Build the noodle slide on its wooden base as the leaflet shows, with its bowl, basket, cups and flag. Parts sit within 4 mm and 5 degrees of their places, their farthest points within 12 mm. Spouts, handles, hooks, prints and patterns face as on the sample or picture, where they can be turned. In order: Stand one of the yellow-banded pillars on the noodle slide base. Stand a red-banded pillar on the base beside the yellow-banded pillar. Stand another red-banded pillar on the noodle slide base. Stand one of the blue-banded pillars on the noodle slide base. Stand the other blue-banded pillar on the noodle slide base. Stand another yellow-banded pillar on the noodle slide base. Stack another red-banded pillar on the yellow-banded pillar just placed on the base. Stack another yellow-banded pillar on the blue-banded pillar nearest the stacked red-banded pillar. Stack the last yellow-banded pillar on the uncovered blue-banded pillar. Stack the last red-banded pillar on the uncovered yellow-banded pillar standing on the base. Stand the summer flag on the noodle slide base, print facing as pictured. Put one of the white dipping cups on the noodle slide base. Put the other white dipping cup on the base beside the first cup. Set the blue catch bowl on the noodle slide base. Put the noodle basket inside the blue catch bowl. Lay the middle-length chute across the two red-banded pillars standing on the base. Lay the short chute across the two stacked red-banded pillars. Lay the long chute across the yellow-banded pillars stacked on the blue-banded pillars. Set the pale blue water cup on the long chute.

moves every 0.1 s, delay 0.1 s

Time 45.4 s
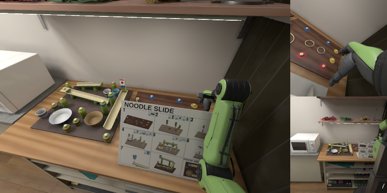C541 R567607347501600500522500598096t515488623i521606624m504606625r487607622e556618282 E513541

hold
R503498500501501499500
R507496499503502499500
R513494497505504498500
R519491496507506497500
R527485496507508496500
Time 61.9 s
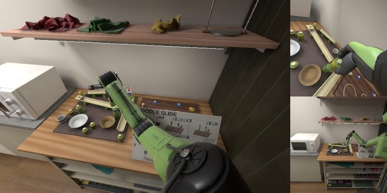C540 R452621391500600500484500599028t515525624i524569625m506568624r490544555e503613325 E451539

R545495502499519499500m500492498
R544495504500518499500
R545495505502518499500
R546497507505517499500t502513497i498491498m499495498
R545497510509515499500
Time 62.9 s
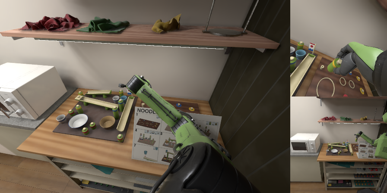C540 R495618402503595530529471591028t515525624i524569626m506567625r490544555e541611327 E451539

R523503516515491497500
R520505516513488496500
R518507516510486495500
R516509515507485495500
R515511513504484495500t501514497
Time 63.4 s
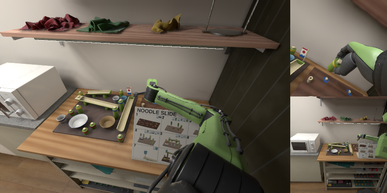C540 R508621412499585553504447585028t515525624i524569626m506567625r490544555e570593325 E451539

R514513512501483495500t501517496i499490497m501494498
R512513511499483495500t501519495i499489497m500493498
R512514509496484495500t501520495i498488497
R513515508494485494500
R513514508492485494500
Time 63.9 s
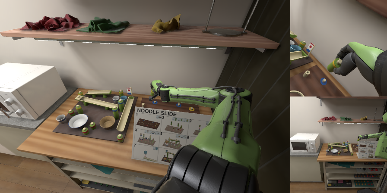C540 R515629418492587549472451583028t514525624i523568625m506567625r490544555e576569329 E451539

R513513507491486495500
R514512505489487495500
R516511504488488495500
R517510502488489495500
R520508500488490495500
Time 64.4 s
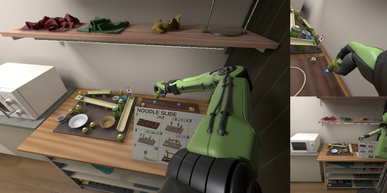C540 R522635420491595530450469581028t514525624i523569626m506567625r490544555e570557334 E451539

R523506499488491495500
R526504497488492495500
R531502495488492495500
R536500492489491496500
R542497490492491497500
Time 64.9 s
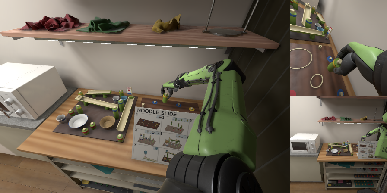C540 R540638418497600505433494574028t514525624i523569626m506567625r490544555e564554337 E451539

R547495488494491498500
R550496485496492500500
R550497483499493500500
R550499481500494500500
R549502479501495500500
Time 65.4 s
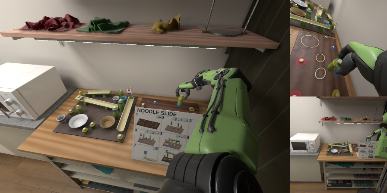C540 R564636411498600500424499565028t514525624i523569626m506567625r490544555e570559334 E451539

R545509476501497500500
R541516473501498500500
R532522475500501500500
R522526479499503499500
R511526486500505499500
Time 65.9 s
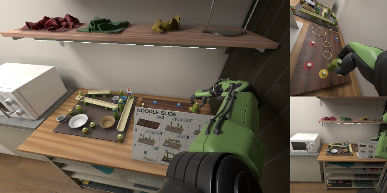C540 R587646397498600501422498563028t514525624i523569626m506567625r490544555e580569326 E451539

R504523493501506500500
R501513497501504500500
R500504499
hold
hold
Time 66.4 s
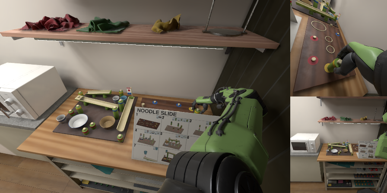C540 R588653395498600502426497567028t514525624i523569626m506567625r490544555e582572323 E451539

hold
hold
R496500500
R493502501
R495504501500501499500
R498505500500503499500
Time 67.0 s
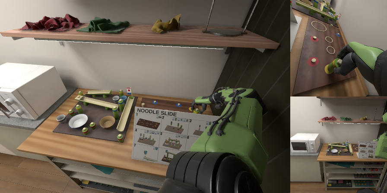C540 R587653396498600502426497567028t514525624i523569626m506567625r490544555e582572323 E451539

R499506499500504500500
R500507499500505500500
R500508499500505500500
R500508500500505500500
R500508500500505500500
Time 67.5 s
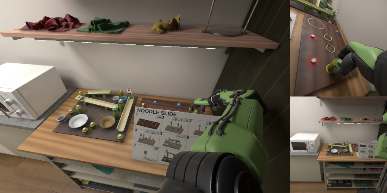C540 R586657396498600501433498574028t514525624i523569626m506568625r490544555e583573323 E451539

R500509499500505500500
R500508500
R500504500
hold
hold
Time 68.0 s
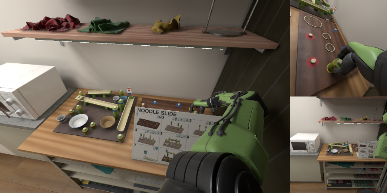C540 R586659396498600502436498577028t514525624i523568625m506567625r490544555e583573323 E451539

R500502500500499500500t502510498i499494499m500496499
R500500500500498500500t500501500i500500501m500500501
Rt500499500i500502500m500502500
R500500500500499500500t500498500i500503500m500503500
R500497499500498500500t500497499i500504499m500504499
R500494499500496500500t500492500i500507500m500508500r500499503
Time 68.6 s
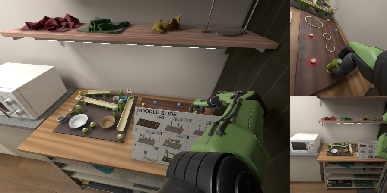C540 R586659396498600501434498575033t514523624i523571626m506570625r490544555e583573322 E451539

R500491500500494500500i500506500r500497506
R499488500500493500500m500505501r500497507
R500485500500492500500r500498507
R500483499500491500500t501500500
R500482499500491500500r500500503
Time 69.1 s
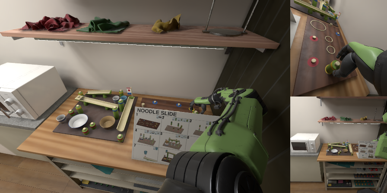C540 R586652396498600501425498566048t514515624i523578626m506577626r490540564e581571324 E451539

R500483500500492500500
R499489499500495500500r500500501
R499496499
hold
hold
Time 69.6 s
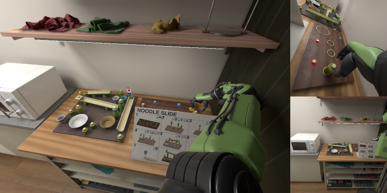C540 R586647396498600501419498558047t515516624i523578626m506578626r490540566e580570325 E451539

R496489508
R490477516500501500500
R482470523499502500500
R474469526
R466472526499501500500
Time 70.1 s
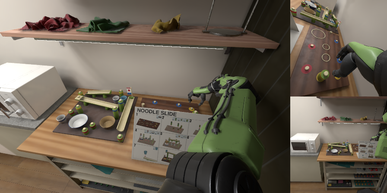C540 R579635405498600500420498560047t515516624i523578626m506578626r490540566e575564330 E451539

R459478523499501500500
R454486521499501500500
R451493518500502500500
R449499516501503501500
R449502514503504501500
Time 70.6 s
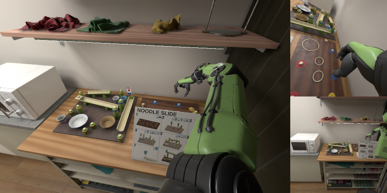C540 R554629415498600499422499563047t515516624i523578626m506578626r490540566e565555337 E451539

R451505512505505502500
R454506510508507503500
R458505508510508504500
R464503505511508505500
R469501503511508506500
